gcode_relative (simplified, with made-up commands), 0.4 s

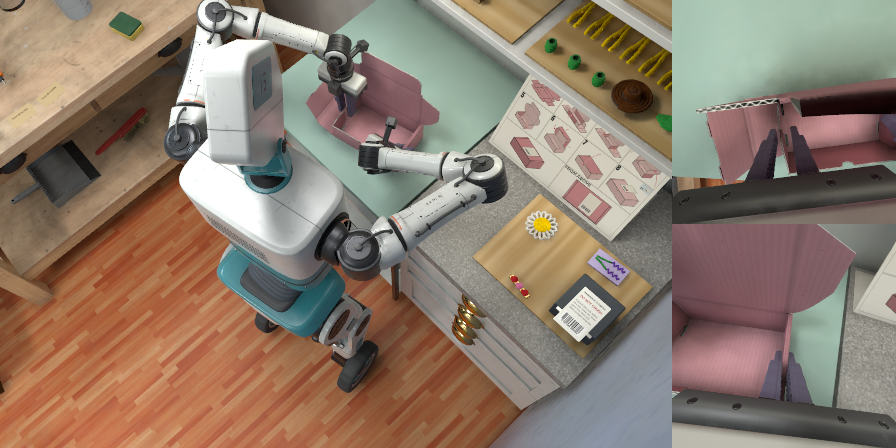R 459 -88 37, 61 0 -79, 0 -100 0, 8. L 466 121 64, 0 -1 -100, 0 -100 1, 24. Base. Camera -258 -545 1530, 26 30 -92, 58 -81 -10

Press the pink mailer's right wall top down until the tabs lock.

T1 G91 G1 X0.0 Y0.0 Z0.0 A0.0 B0.0 C0.0 S0.5
T2 G91 G1 X4.4 Y-49.2 Z48.8 A-7.7 B0.0 C-0.3 S21.0
